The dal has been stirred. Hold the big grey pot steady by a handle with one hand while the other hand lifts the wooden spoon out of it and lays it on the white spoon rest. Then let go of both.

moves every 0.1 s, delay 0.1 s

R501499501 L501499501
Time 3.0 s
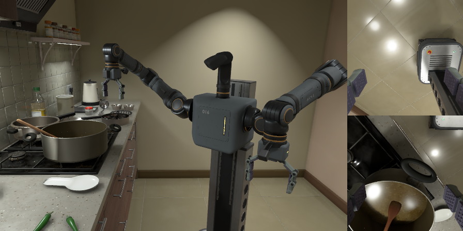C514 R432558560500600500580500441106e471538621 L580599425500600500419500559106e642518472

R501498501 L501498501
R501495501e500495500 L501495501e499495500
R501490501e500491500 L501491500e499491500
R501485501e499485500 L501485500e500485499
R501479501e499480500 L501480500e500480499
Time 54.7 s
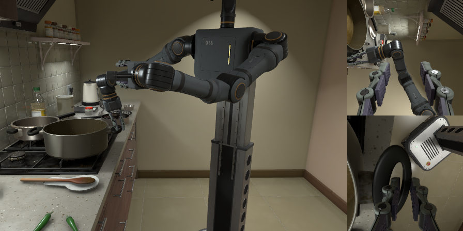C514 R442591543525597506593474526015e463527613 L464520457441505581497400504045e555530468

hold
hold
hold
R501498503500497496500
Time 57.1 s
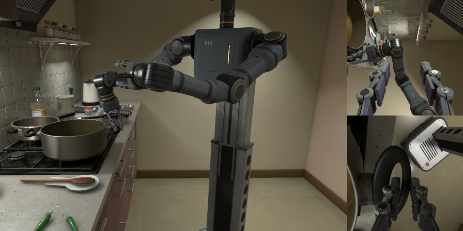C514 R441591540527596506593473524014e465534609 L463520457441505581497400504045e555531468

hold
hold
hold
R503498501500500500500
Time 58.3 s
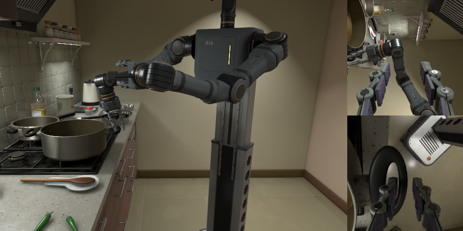C514 R442589540528596502595472514019e463529611 L464520457441505581497400504045e555531468

R487454498
R487450498
R488454498
R492467499
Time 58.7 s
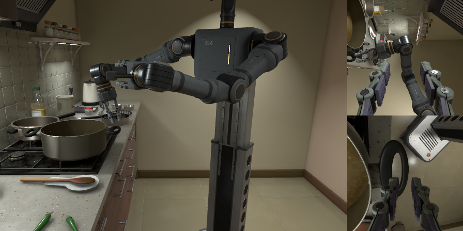C514 R437576538528596502595472513019e458520611 L464520457441505581497400504045e555531468

hold
hold
hold
hold
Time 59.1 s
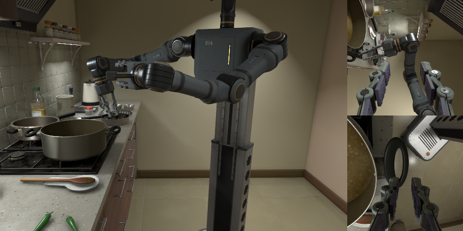C514 R436571538529596502595471513019e457519610 L464520457441505581497400504045e555531468

hold
hold
hold
R503499502
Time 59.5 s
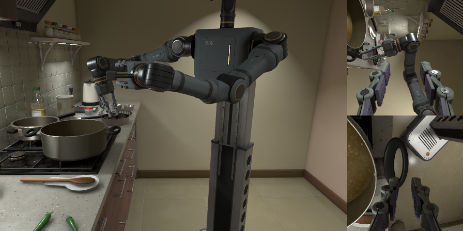C514 R436571538529596502595471513019e457519610 L464520457441505581497400504045e555531468

R503499503
hold
hold
hold
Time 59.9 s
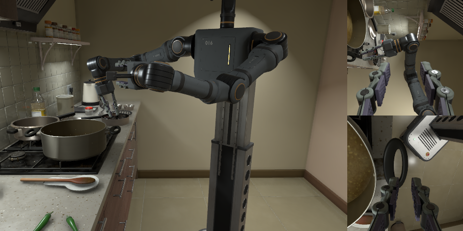C514 R436571538529596502595471513019e457517610 L464520457441505581497400504045e555531468

hold
R505488499500500500540
R508477497500500500540
R510467495500500500540
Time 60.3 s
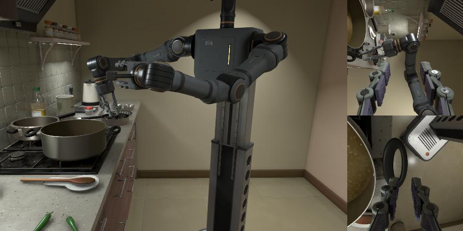C514 R437569538529596502595471513019e457516610 L464520457441505581497400504045e555531468

R512464495500500500540
R510473497500500500535
R507483499
hold
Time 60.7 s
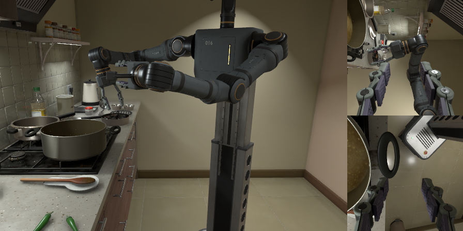C514 R439561536528596502595472513060e455512610 L464520457441505581497400504045e555531468

hold
hold
hold
hold
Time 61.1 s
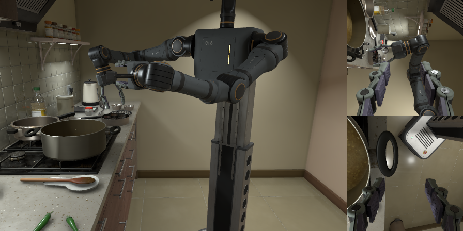C514 R439560536529596502595471513060e455512610 L464520457441505581497400504045e555531468

hold
hold
hold
hold
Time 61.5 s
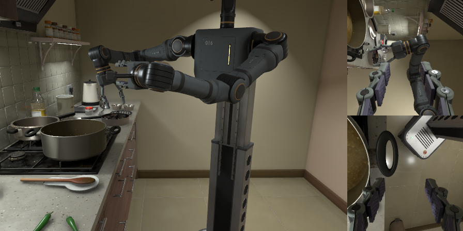C514 R439560536529596502595471513060e455512610 L464520457441505581497400504045e555531468

hold
hold
hold
hold
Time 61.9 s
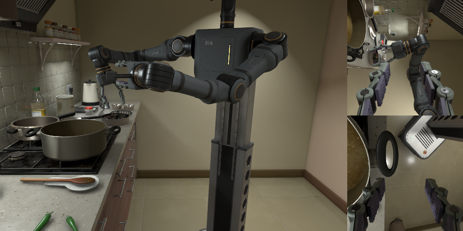C514 R439560536529596502595471513060e455512610 L464520457441505581497400504045e555531468

hold
hold
hold
hold
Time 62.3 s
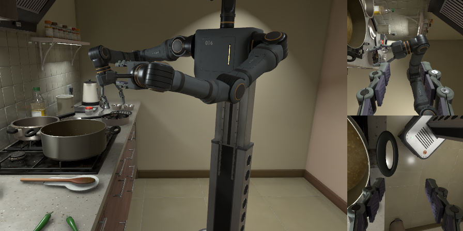C514 R439560536529596502595471513060e455512610 L464520457441505581497400504045e555531468

hold
hold
hold
hold
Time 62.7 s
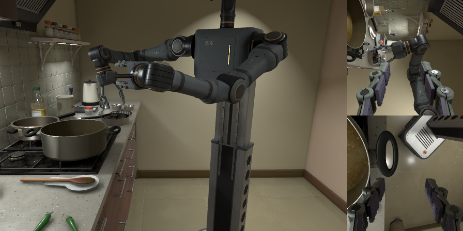C514 R439560536529596502595471513060e455512610 L464520457441505581497400504045e555531468

done
